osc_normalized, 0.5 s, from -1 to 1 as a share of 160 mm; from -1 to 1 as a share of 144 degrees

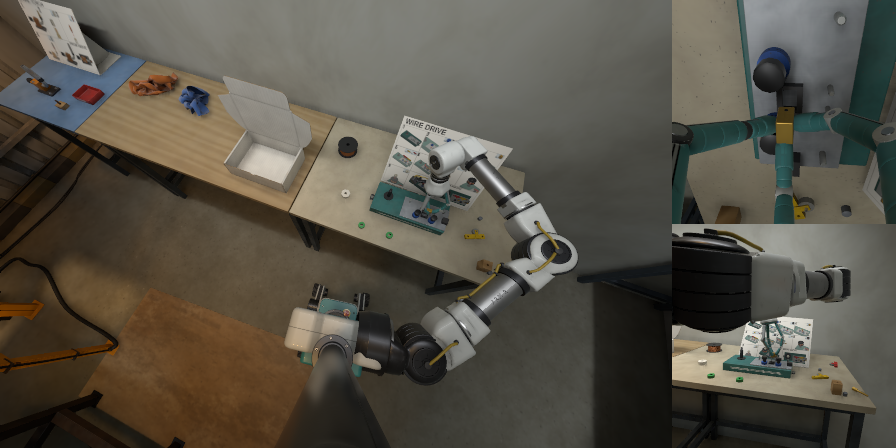R 558 -300 100, -14 -21 -97, 77 -64 3, 12, tips 0 -11 199, 12 7 199, -11 6 198. Base. Camera 106 -10 955, 35 9 -93, 21 -98 -1

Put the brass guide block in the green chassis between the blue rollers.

[0.003, 0.014, -0.034, -0.014, -0.003, 0.000, 0.99, 0.000, 0.000, 0.000, 0.000, 0.000, 0.000, -0.007, 0.003, 0.005, 0.000, 0.000, 0.000]
